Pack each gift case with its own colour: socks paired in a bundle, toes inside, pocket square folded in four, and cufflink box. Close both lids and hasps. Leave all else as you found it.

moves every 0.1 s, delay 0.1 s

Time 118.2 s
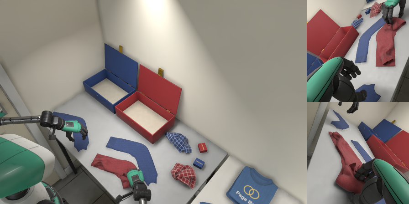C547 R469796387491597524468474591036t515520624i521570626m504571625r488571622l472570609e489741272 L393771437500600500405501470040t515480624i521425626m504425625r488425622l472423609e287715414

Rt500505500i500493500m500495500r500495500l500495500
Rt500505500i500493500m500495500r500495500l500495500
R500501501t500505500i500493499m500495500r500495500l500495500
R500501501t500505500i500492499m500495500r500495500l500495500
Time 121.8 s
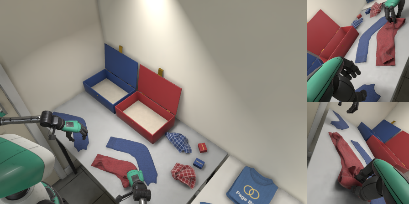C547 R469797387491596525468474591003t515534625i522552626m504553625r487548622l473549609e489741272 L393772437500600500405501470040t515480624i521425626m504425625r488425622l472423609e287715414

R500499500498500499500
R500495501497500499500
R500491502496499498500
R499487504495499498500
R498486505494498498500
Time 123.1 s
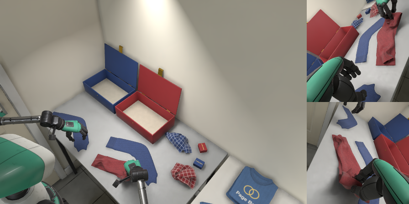C547 R468786391498600504459496591002t516534625i522552626m504552625r487548622l473549609e493740285 L394771437500600500405500470040t515480624i521425626m504425625r488425622l472423609e287715414

R496495504495495498500
R497497504496496498500
R498498503497496498500
R499499502
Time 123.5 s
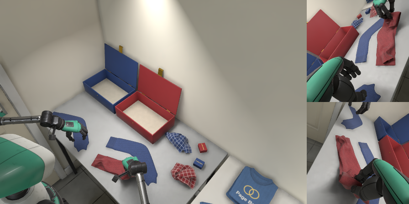C547 R466784392501600498453503588002t516534625i522552626m504552625r487548622l473549609e493740291 L394772437500600500405500470040t515480624i521425626m504425625r488425622l472423609e287715414

hold
hold
hold
R498498501499499500500
R496497503498498499500
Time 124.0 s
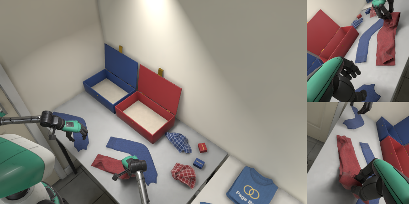C547 R466784393502600496451504587002t516534625i522552626m504552625r487548622l473549609e493740293 L394771437500600500405500470040t515480624i521425626m504425625r488425622l472423609e287715414

R495496505497496498500
R495496505497495498500
R494495506496495497500
R492495506496495497500
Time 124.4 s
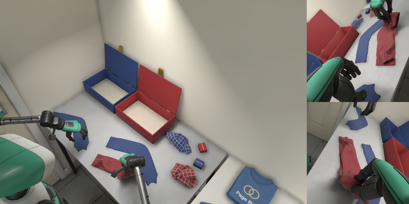C547 R464782395504600493446509584002t516534625i522552626m504552625r487548622l473549609e493740297 L393772437500600500405500470040t515480624i521425626m504425625r488425622l472423609e287715414

R491495507495494496500
R491495508495493496500
R491495509495493496500
R490497508494493495500
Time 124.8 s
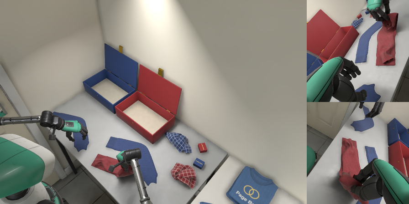C547 R461780398511599487440517578002t516534625i522552626m504552625r488548622l473549609e493739306 L394772437500600500405500470040t515480624i521425626m504425625r488425622l472423609e287715414

R490498508494493495500
R489498509494492495500
R489499509494492494500
R488500508494492494500
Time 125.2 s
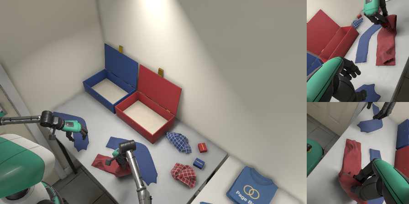C547 R457779401519596480434527570002t516534625i522552626m504552625r488548622l473549609e491738316 L394772437500600500405500470040t515480624i521425626m504425625r488425622l472423609e287715414

R487502508494492493500
R487503508495492493500
R487504507495492493500
R487505506495493493500
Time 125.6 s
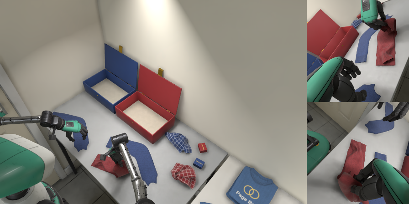C547 R452780404530592475430539559002t516534625i522552626m504551625r488548622l473549609e487736326 L394772437500600500405500470040t515480624i521425626m504425625r488425622l472423609e287715414

R487505506495493493500
R487506506495493493500
R487505506495493493500
R488506505496493493500
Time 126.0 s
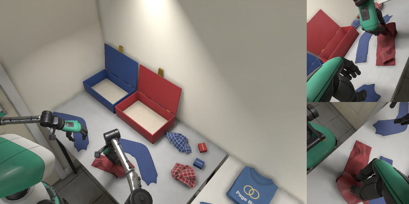C547 R448782406541587472428550549002t517534625i522552626m504551625r488548622l473549609e483735335 L394772437500600500405500470040t515480624i521425626m504425625r488425622l472423609e287715414

R489506504496493493500
R490507504497494494500
R491507504497495494500
R492507503497495494500
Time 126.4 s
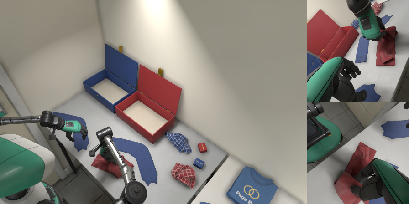C547 R444785408551581471429559540002t517534625i522552626m504551625r488547622l473549609e477734341 L393772437500600500405500470040t515480624i521425626m504425625r488425622l472423609e287715414

R492507503498495495500
R493507502498496496500
R494506502498497496500
R496505501499497497500
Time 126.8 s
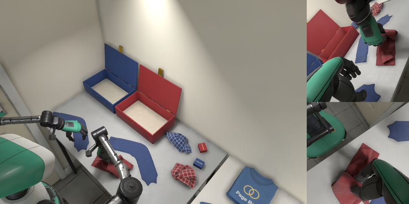C547 R441788409558576472431565534002t517534625i522552626m504551625r488547622l473549609e473734346 L393772437500600500405500470040t515480624i521425626m504425625r488425622l472423609e287715414

R497502501500498498500e497496504
hold
hold
hold
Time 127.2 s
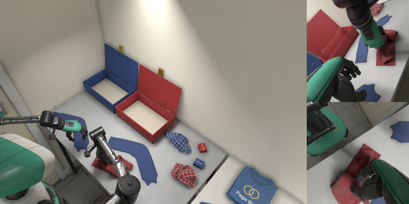C547 R440789410561575473432567532002t517534625i522552626m504551625r488547622l473549609e472733347 L393772437500600500405500470040t515480624i521425626m504425625r488425622l472423609e287715414

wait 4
R500500500499500500500
hold
hold
hold
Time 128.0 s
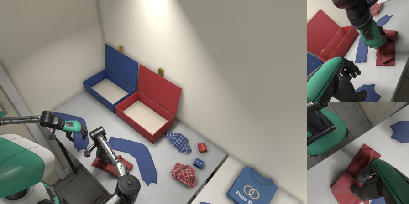C547 R440789410560575472432567531002t517534625i522552626m504551625r488547622l473549609e471733348 L393772437500600500405500470040t515480624i521425626m504425625r488425622l472423609e287715414

R499499500t502533486i498482492m500494497r500502500l499502500
R498499500t500516494i499499499m500505500r500507500l498508501
R498499501t499495499i500513501m500517501r500518501l499520501
R498499501t499486499i501517500m501514500r500519500l500521500
R497499501t499482500i501517499m501514500l502515499
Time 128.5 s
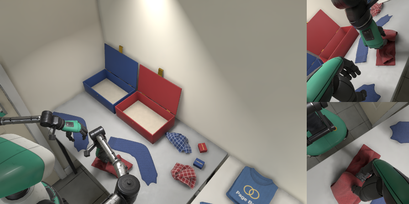C547 R440789410560575472432567531011t516534624i521560627m504562625r487560622l471563610e471733348 L393772437500600500405500470040t515480624i521425626m504425625r488425622l472423609e287715414

Rt499489500i500511498m500508500r500508499l501508499
R498500500t500497500i500504499r500506500
R498500500r500504500l500502500
Rt500501500i500499500
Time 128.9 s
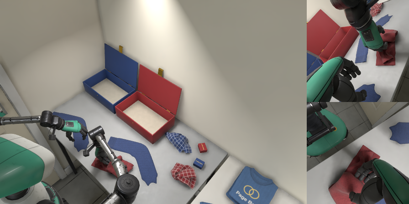C547 R439789410561574472432567531037t515520624i521573625m504572625r487572622l472574609e470733348 L393772437500600500405500470040t515480624i521425626m504425625r488425622l472423609e287715414

hold
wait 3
R497496501
R494492502501500501500
R492488504501501502500
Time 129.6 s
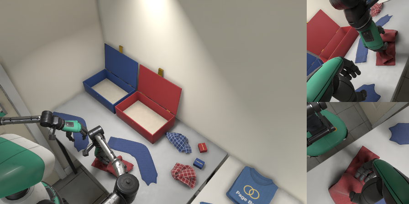C547 R438788411560575472432567531036t515521624i521572625m504572625r487573622l472575609e470733349 L394772437500600500405500470040t515480624i521425626m504425625r488425622l472423609e287715414

R492486504501501502500
R492485503501501502500
R492484502501501503500
R495484501502502504500
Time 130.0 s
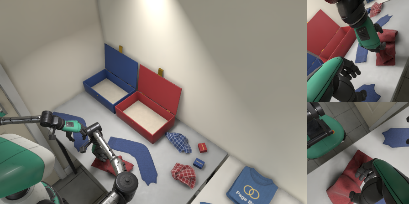C547 R434782412558577473431564533036t515521624i521572625m504572625r487573622l472575609e469731350 L393772437500600500405500470040t515480624i521425626m504425625r488425622l472423609e287715414

R498485500502503504500
R503486498503503505500
R507486496503504506500
R513486493504505508500
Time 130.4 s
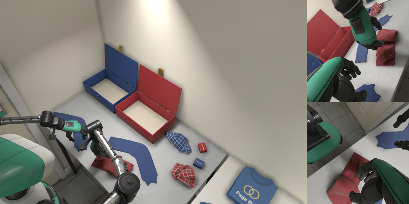C547 R434776412552581474428558538036t515521624i521572625m504573625r487573622l472575609e471730349 L393772437500600500405501470040t515480624i521425626m504425625r488425622l472423609e287715414

R516486491505505509500
R520487489505506510500
R523487487506506510500
R525488485506506511500
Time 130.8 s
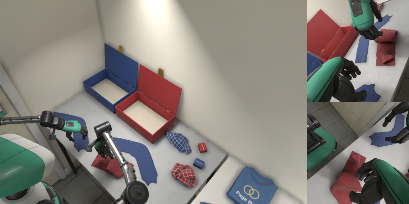C547 R440771408539589476425546548036t515521624i521572625m504573625r487573622l472575609e479731341 L393772437501600500405501470040t515480624i521425626m504425625r488425622l472423609e287715414

R526490484507506511500
R526493485506506510500e521505463
R525496485506505509500
R524498486506504509500
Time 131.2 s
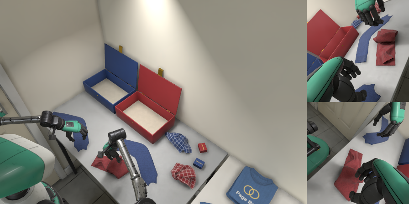C547 R450768402524595483424530557036t515521624i521572625m504573625r487573622l472575609e488734326 L394772437500600500405501470040t515480624i521425626m504425625r488425622l472423609e287715414

R523499486506503509500
R522500486506503508500
R521501487506503507500
R521501487506502507500
